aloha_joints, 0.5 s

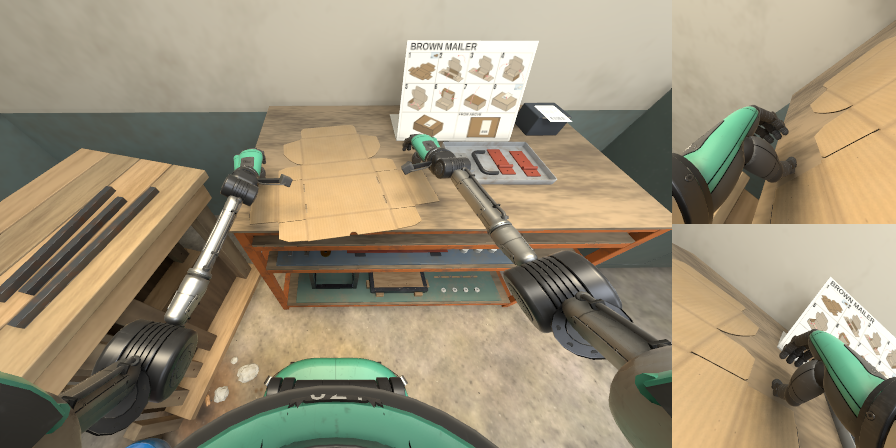R joints 48 22 -28 53 36 -17 -3, 759 -243 24, 53 8 -84, 83 13 54, 36, tips 15 26 122, 21 77 125, 4 77 125, -12 78 122, -28 79 109. L joints 27 12 -13 82 -19 -35 36, 687 230 26, 54 8 -84, -83 -13 -54, 39, tips 14 -23 123, 21 -77 125, 4 -77 125, -12 -77 122, -28 -79 109. Torso joints 234. Base. Head 0 46. Camera 134 0 496, 59 0 -81, 0 -100 0
[0.480, 0.203, -0.235, 1.432, -0.331, -0.616, 0.636, 0.40, 0.014, -0.023, 0.123, 0.021, -0.077, 0.125, 0.004, -0.077, 0.125, -0.012, -0.077, 0.122, -0.028, -0.079, 0.109, 0.846, 0.375, -0.497, 0.931, 0.634, -0.294, -0.048, 0.38, 0.015, 0.026, 0.122, 0.021, 0.077, 0.125, 0.004, 0.077, 0.125, -0.012, 0.078, 0.122, -0.028, 0.079, 0.109, 0.234, 0.000, 0.000, 0.000, -0.002, 0.804]

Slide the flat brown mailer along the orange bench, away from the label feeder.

[0.358, 0.280, -0.243, 1.598, -0.246, -0.639, 0.595, 0.53, 0.015, -0.010, 0.125, 0.021, -0.077, 0.125, 0.004, -0.077, 0.125, -0.012, -0.078, 0.122, -0.028, -0.079, 0.109, 0.499, 0.355, -0.243, 1.382, 0.269, -0.467, 0.148, 0.55, 0.015, 0.008, 0.125, 0.021, 0.077, 0.126, 0.004, 0.078, 0.125, -0.012, 0.078, 0.122, -0.028, 0.080, 0.109, 0.233, 0.000, 0.000, 0.000, -0.001, 0.804]
